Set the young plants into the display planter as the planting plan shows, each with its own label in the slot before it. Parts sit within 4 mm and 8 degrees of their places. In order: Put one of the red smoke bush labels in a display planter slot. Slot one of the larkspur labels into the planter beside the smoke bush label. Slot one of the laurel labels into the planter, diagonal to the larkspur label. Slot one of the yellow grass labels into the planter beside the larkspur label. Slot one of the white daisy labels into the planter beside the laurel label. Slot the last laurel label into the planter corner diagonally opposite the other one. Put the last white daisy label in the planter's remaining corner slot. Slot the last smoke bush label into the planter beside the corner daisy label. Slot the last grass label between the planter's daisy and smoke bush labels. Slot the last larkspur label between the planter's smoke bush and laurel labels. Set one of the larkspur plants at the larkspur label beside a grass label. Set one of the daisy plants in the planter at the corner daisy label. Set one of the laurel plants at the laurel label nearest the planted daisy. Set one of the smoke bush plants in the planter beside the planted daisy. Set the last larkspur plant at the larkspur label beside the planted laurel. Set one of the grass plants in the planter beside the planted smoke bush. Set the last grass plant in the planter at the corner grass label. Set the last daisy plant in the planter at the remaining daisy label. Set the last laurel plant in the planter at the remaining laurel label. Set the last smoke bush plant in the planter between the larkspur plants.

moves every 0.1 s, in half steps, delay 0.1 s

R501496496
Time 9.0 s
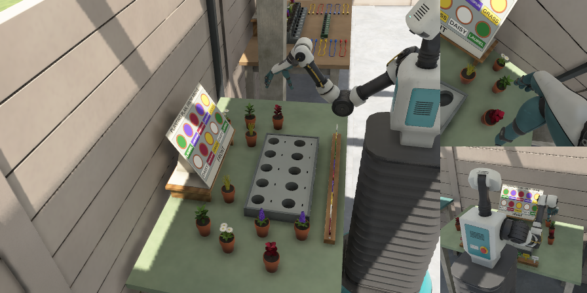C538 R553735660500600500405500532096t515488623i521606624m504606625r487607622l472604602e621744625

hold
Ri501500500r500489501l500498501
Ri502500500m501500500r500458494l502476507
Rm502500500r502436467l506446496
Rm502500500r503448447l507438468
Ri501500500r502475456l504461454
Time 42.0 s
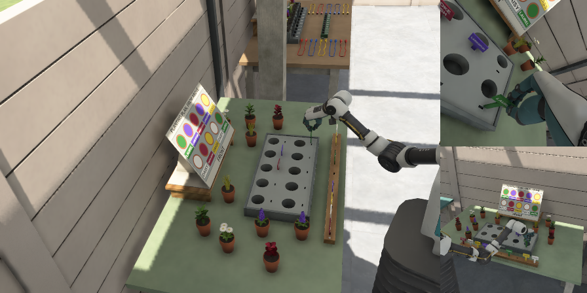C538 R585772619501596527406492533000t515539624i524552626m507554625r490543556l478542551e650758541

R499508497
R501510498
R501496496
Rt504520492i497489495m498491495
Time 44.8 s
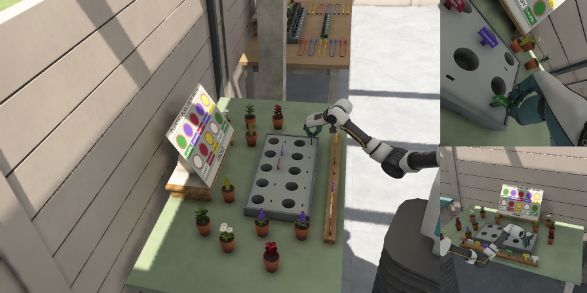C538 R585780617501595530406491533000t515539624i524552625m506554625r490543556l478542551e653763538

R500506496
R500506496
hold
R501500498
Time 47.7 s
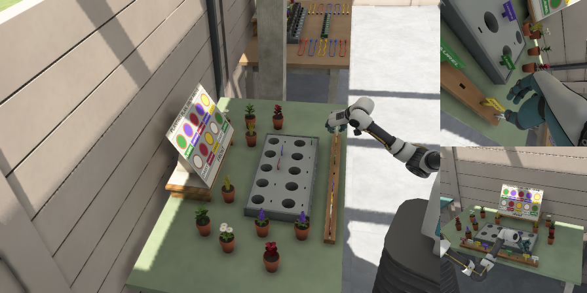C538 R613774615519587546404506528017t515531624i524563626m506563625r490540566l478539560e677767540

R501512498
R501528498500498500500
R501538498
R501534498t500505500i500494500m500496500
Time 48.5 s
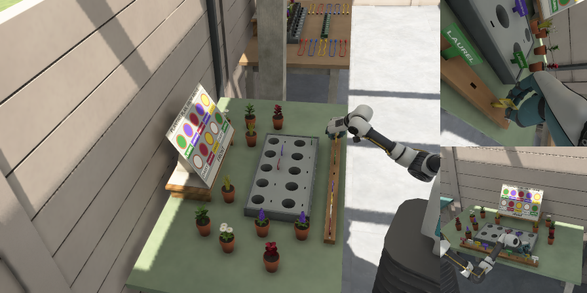C538 R613784615518587546404506527007t515535624i524557626m506558625r490540566l478539560e679770537

Rt500504500i500495500m500495500
Rt501500500i499499500m500495500
Rt501505498i499496498m500499499
R499486497t502513495i498493497m500496497r500500498l501501498
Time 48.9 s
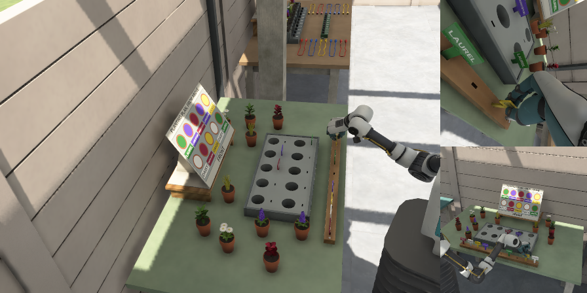C538 R613784615518587546404506527002t515536625i524553626m506553626r490540566l478539560e679770536

R499466497t502522492i498490496m500494496r500500497
R496442499t502522491i497489495m499492495l501501497
R490422498499500502500r500500497
R475414499t502520492m499491495r500500497l501500498
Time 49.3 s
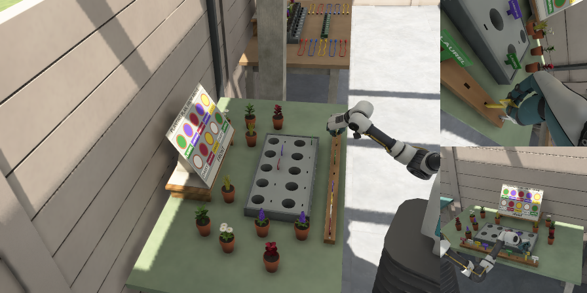C538 R613777615518587546404506527000t514539624i524552625m506554625r490540563l479540557e678768538

R454418503501500503500i497489496l500500498
R431434507r500500497l500500498
R410454509501500503500
R396470508t503520492r500501497l500501498
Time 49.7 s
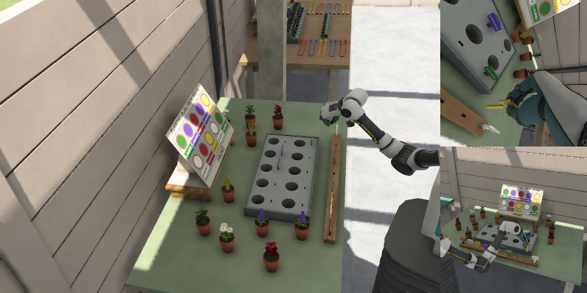C538 R602763617517587546404504527000t514539624i524551626m506554625r490540560l479540555e663764541

R391484508
R391494508504500501500
R393502509503500503500r500501498l500501498
R395510510503500503500
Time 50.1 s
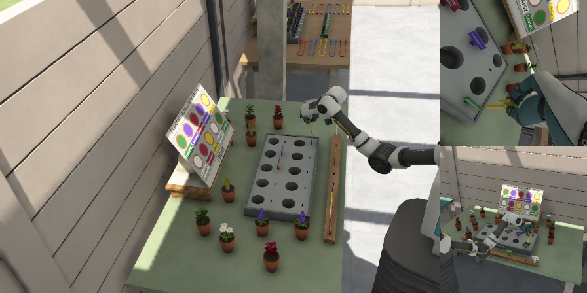C538 R579761619516587546404503527000t514539624i524551626m506554625r490541558l479541553e639756538

R395516510503502503500
R404524509r499501499
R422528506503500503500
R449532503
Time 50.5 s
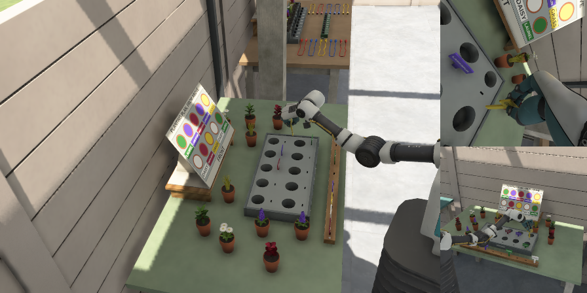C538 R559765621515587547404502528000t514539624i524551626m506554625r490542556l478542551e624743534

R476532501503500503500
R496524500
R501512498
hold
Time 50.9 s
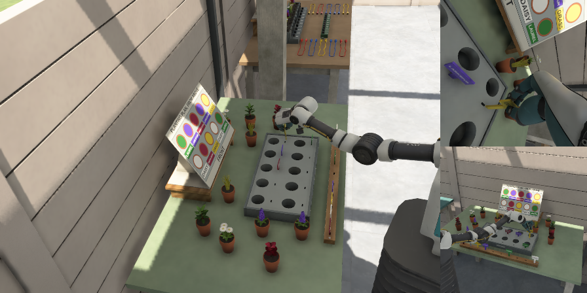C538 R554771622514587548404500528000t514539624i524551626m506554625r490542556l478542551e620739533

hold
hold
R503498497500504506500
R507502499497512518500
R506506500498514521500
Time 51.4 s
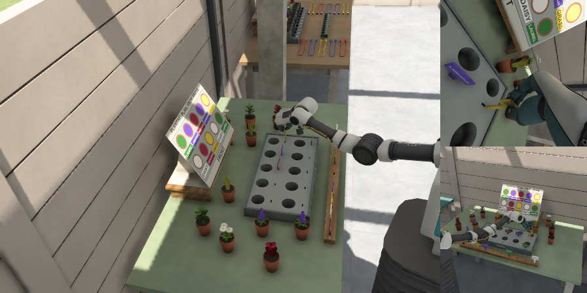C538 R554771622513587548404499528000t514539624i524551626m506554625r490542556l478542551e620740533

R504508500499510513500
R501508496
R501508496
R500508496
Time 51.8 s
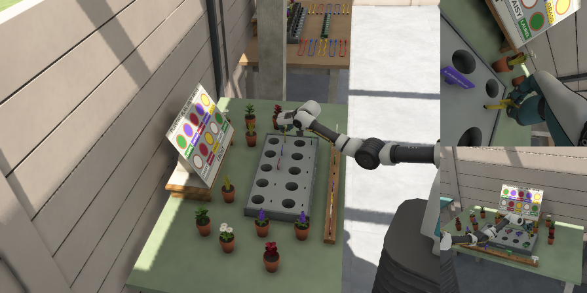C538 R554773622508589546407490535000t514539624i524551626m506554625r490542556l478542551e623744533

R501508496
R501508496
R501508496
R501508498
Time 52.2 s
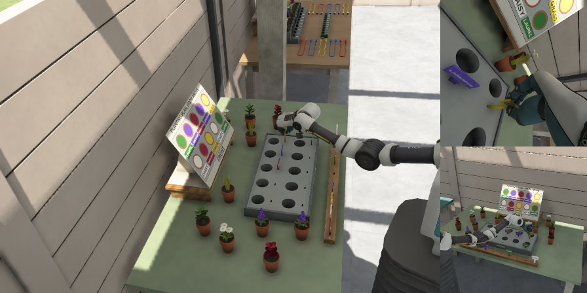C538 R554776622508589546407490535000t514539624i524551626m506554625r490542556l478542551e623745532

R501508496
R501508496
R501508496
R501508496
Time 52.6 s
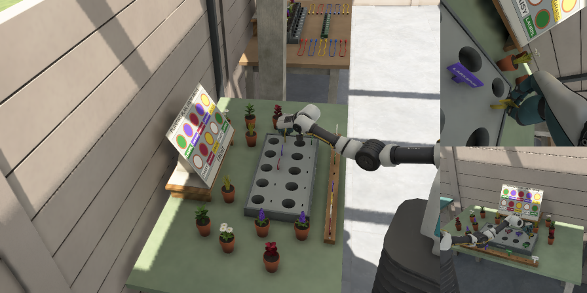C538 R554778622508589546407490535000t514539624i524551626m506554625r490542556l478542551e623746532

R500508496
R500508496t504520492i496488495m500491496r500501500
R501508498
R501508498
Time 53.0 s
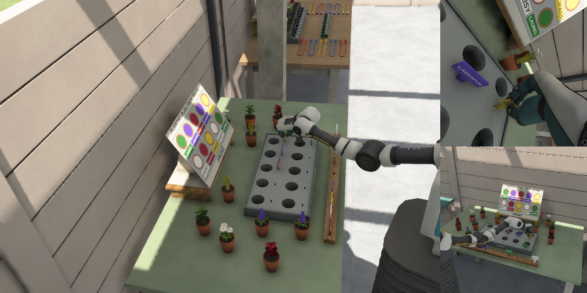C538 R554781622508589546407490535000t514539624i524551626m506554625r490543556l478542551e623746532

R501508496
R501504496
hold
hold
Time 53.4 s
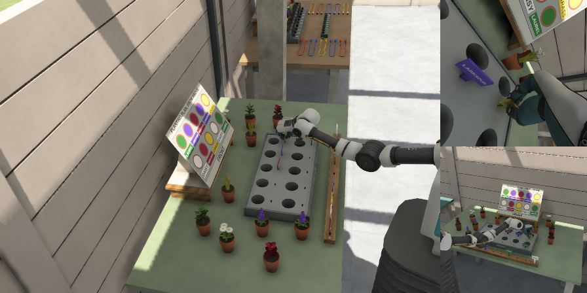C538 R554783622508589546407490535000t515539624i523552626m507554625r490543556l478542551e623746532

Rt503515495i498491496m499493497
Rt501505499i499497499m500498499
Rt500499500i500501500m500501500
Rt500497500i500503500m500503500
Ri500504500m500504500
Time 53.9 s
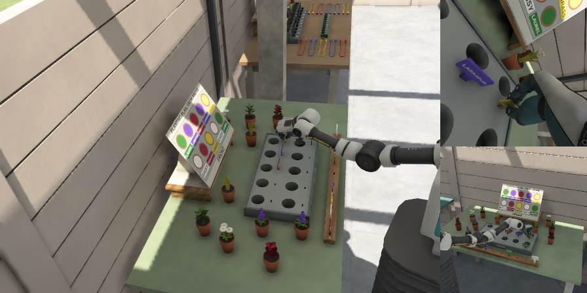C538 R554783622508589546407490535001t514538624i524552626m507555625r490543556l478542551e623746532

Rt500498500m500503500
Rt500499500i500505500r500499501l500499501
Rt501500500r500500503l500500503
R501492496t501496500i500507500m500505500r500499504l500499503
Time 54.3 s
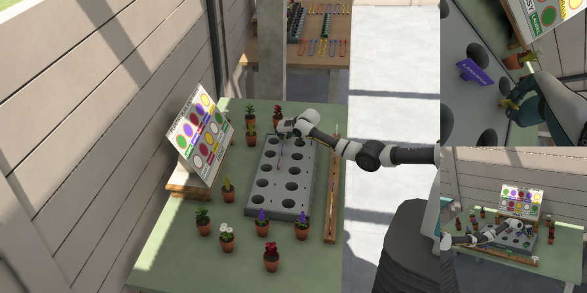C538 R554783622508589546407490535007t514535624i524556626m507558625r490543556l478541551e623746532

R501476496i500505500m499505500r500499503l501497504
R503458497t500496500r500498506l501498505
R513452499498498499500l500500503
R528462500496498499500r500499505l500501503
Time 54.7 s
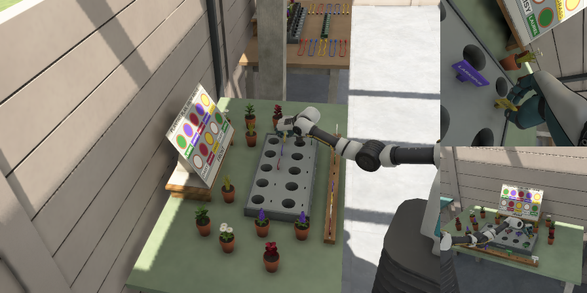C538 R554780622508589546407490535016t515532624i524563626m506563625r490541561l478539556e623746532

R556474505493498497500r500500502l500500502
R582484511490498498500
R604490515488496497500r500500501
R614494515486496497500l501500500
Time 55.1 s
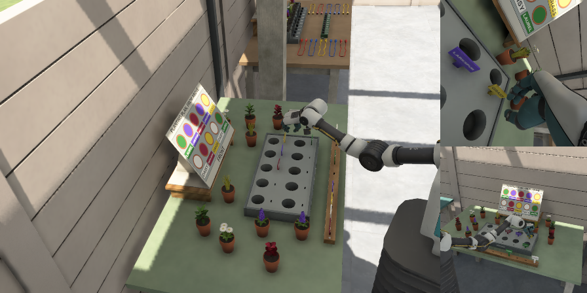C538 R564774624508590542406493534017t515531624i524563626m506563625r490540566l478539559e630750535

R619494515484496496500
R619496515484494496500
R617496514485494494500
R616496516487496495500
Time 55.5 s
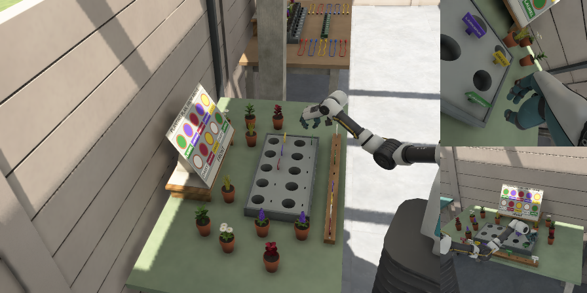C538 R588774627509594533405498531017t515531624i524563626m506563625r490540566l479539559e647755543

R610494516486496497500
R600496514488496497500
R580494510490498498500
R556496505493498497500
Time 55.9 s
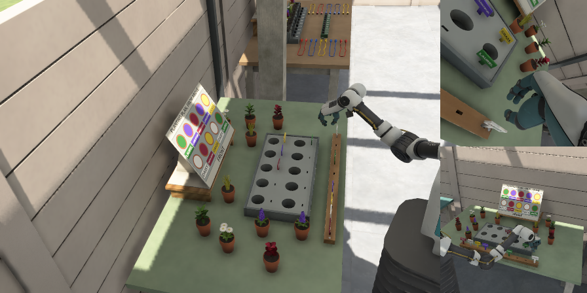C538 R610774631511596525404504528017t515531624i524563626m506563625r490540566l479539559e666754550

R530496501
R510496497498500499500
hold
hold
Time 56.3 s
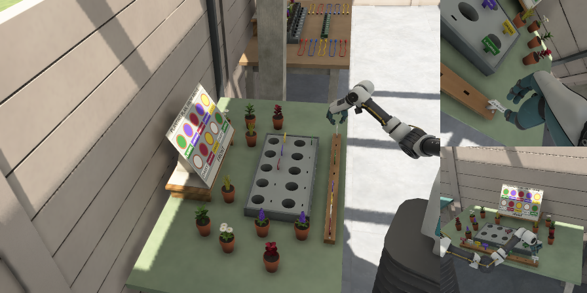C538 R618774632512597522404506527017t515531624i524563626m506563625r490540566l479539559e673752552

hold
R501512498
R501528498502500501500
R500538496
